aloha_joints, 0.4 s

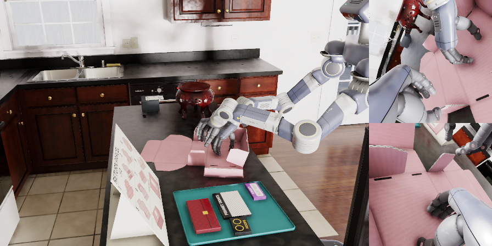R joints 15 47 -59 72 34 -61 8, 584 -2 18, 1 0 -100, 83 56 1, 50, tips 15 15 124, 21 80 126, 4 80 126, -13 80 121, -27 82 109. L joints 29 68 -66 58 84 -58 -69, 669 116 119, 39 2 -92, -19 98 -6, 25, tips 15 -27 124, 21 -66 125, 4 -67 125, -13 -68 122, -28 -70 109. Torso joints 675. Base. Camera 615 1472 750, 10 -92 -37, -99 -10 -2
[0.500, 1.186, -1.150, 1.020, 1.463, -1.021, -1.205, 0.26, 0.015, -0.027, 0.124, 0.021, -0.066, 0.125, 0.004, -0.067, 0.125, -0.013, -0.068, 0.122, -0.028, -0.070, 0.109, 0.255, 0.812, -1.033, 1.255, 0.588, -1.063, 0.140, 0.52, 0.015, 0.015, 0.124, 0.021, 0.080, 0.126, 0.004, 0.080, 0.126, -0.013, 0.080, 0.121, -0.027, 0.082, 0.109, 0.675, 0.000, 0.000, 0.000]

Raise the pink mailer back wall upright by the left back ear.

[0.341, 1.209, -1.067, 0.682, 1.575, -1.052, -1.673, 0.27, 0.015, -0.026, 0.124, 0.021, -0.067, 0.125, 0.004, -0.068, 0.125, -0.013, -0.068, 0.122, -0.028, -0.071, 0.109, 0.250, 0.810, -1.035, 1.243, 0.596, -1.064, 0.135, 0.54, 0.015, 0.014, 0.124, 0.021, 0.080, 0.126, 0.004, 0.082, 0.126, -0.013, 0.080, 0.121, -0.027, 0.082, 0.109, 0.675, 0.000, 0.000, 0.000]
